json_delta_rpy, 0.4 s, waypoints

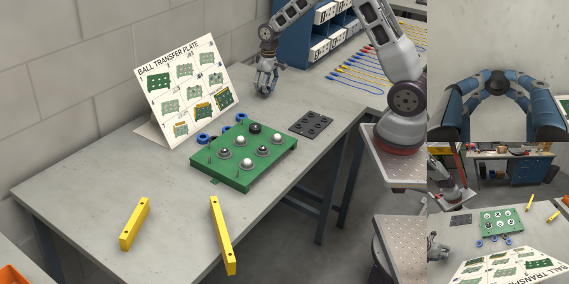R 750 -318 36, 0 0 -100, 60 80 0, 21, tips 20 -18 145, 18 19 146, -18 20 146, -18 -21 146. Base. Camera 925 1269 892, 2 -81 -58, -100 -3 1

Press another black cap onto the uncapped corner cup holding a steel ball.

{"arm": {"position": {"x": 22.6, "y": 61.0, "z": 58.0}, "grip": 0.05, "thumb": {"thumb_x": -2.1, "thumb_y": 19.8, "thumb_z": -9.0}, "index": {"index_x": 0.0, "index_y": -31.7, "index_z": -15.9}, "middle": {"middle_x": 0.0, "middle_y": -32.9, "middle_z": -16.2}, "ring": {"ring_x": 0.0, "ring_y": 33.3, "ring_z": -16.3}}, "base": {"forward": 0.1, "left": 0.1, "turn_left": 0.0}}
